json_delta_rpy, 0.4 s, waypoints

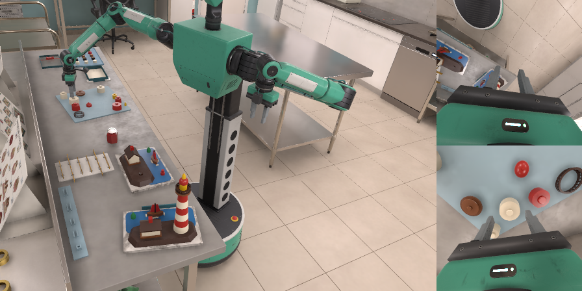R 352 -747 77, 0 1 -100, 64 76 1, 71. L 306 449 411, 0 -2 -100, 1 100 -2, 40. Base. Camera 1384 1017 1085, -68 -47 -56, -62 78 10

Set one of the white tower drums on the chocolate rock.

{"right": {"position": {"x": 1.1, "y": 1.6, "z": -47.3}, "rotation": {"roll": -0.3, "pitch": -0.1, "yaw": 0.0}}, "left": {"position": {"x": -0.1, "y": 0.0, "z": 0.0}}, "base": {"forward": -0.1, "left": -0.2, "turn_left": 0.0}}
